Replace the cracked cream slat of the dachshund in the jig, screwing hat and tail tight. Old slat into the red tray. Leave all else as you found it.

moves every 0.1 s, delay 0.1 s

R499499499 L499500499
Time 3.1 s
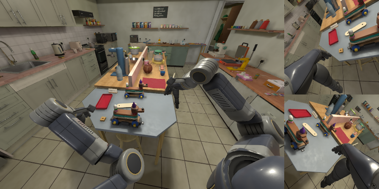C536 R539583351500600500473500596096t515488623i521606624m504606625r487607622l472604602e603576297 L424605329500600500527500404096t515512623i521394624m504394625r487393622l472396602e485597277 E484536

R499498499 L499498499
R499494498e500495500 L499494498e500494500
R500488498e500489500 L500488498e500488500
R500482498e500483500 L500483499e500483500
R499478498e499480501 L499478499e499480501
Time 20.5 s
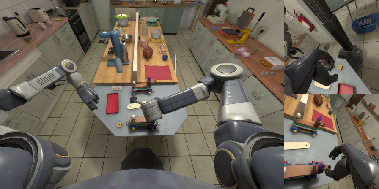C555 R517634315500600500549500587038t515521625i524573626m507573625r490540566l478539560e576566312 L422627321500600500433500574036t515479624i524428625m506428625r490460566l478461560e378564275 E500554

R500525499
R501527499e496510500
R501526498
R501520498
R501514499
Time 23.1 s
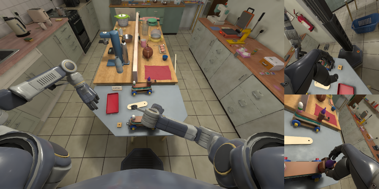C555 R517650315500600500548500588038t515521625i524573626m507573625r490540566l478539560e576622271 L422627321500600500433500574036t515479624i524428625m506428625r490460566l478461560e378564276 E500554

Rt500507500i500494500m500495500
hold
Ri500494500m500495500
Rt500505500i500494500m500495500
Rt500505500i500494500m500495500
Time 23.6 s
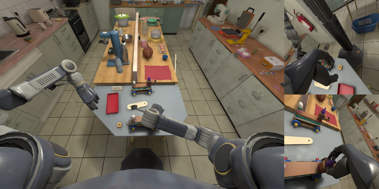C555 R517650315500600500548500588026t515527625i524567626m506568625r490540566l478539560e576621271 L422627321500600500433500574036t515479624i524428625m506428625r490460566l478461560e378564275 E500554

Rt499500500i500494500m500495500
Rt500502499i500498499m500499499
Rt501513496i499494498m500495498r500500498l501500499
Rt502524492i498490496m499491496r500500497l501500497
R501499499501496501500t503530488i498487495m499487494
R501499500501477501500t503529489i498487495r500500497l501500497
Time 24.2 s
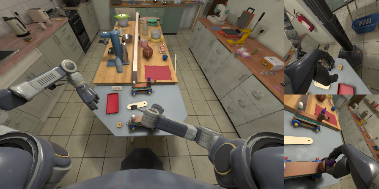C555 R517650315500600500547500588019t515530624i524562625m506564625r490540564l479539558e578621271 L422627321500600500433500574036t515479624i524428625m506428625r490460566l478461560e378564275 E500554

R501499500500457500500i498487495r500500497l501500497e553468506
R502499499500447499500t502527490r500500497
R502499498500445500500r500500497l500500498
R501499497499446500500r500500497l500500498e550433513
R500499497499447500500
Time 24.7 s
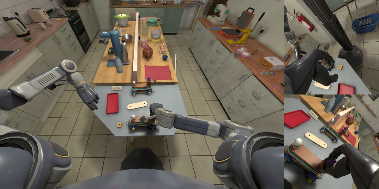C555 R517651315500600500465500594017t517530624i524562625m506564625r491540560l479539554e606595275 L422627321500600500433500574036t515479624i524428625m506428625r490460566l478461560e377564275 E500554

R500499499500453501500e520422530
R500499499500461501500t501527489r499501498l500501499
R500499499500465501500e480416546
R499499500500475501500
R499498501500487501500r500501499l500501499
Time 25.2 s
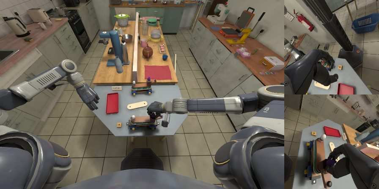C555 R517651314500600500409500542017t516531624i524562625m506564624r490541557l479540552e604555294 L422627321500600500433500574036t515479624i524428625m506428625r490460566l478461560e377564275 E500554

R499499499500491500500
R499499499500491500500
R499498500501492500500t500524491i498488496m500489496r500502499l500501499
R499499501501493500500t499519494i499491498m500491497e468474514
R499498499500492501500e471479511
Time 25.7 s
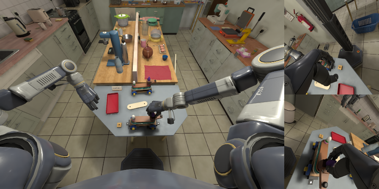C555 R517650315500600501403500526017t516530624i524561625m506564625r490542556l478542551e590538303 L422627321500600500433500574036t515479624i524428625m506428625r490460566l478461560e377564275 E500554

R498498498500491501500t500520493i498491497m500490496e482488507
R499499498500492500500t501522492i498490497e494497503
R501500498500492499500t501526490i498490496m499489495e496500502
R501500498500492500500t502528489i498488496m499487495
R500499499500492500500e495499502
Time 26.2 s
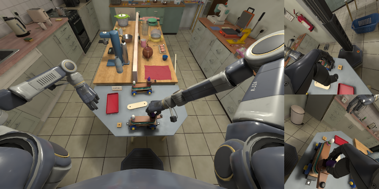C555 R517650315500600500401500510017t515530624i524561625m506564625r490543556l478542550e585535305 L422627321500600500433500574036t515479624i524428625m506428625r490460566l478461560e377564275 E500554

R500499499500492500500t501521493i498492497m500490496
R499499499500480500500e490500505
R499499499500461500500t501524492i498490497m500489496e486506509
R499499499500449500500t501526490i499489496e488516511
R499499499500445500500t502529489i498488496m500488495e490528512
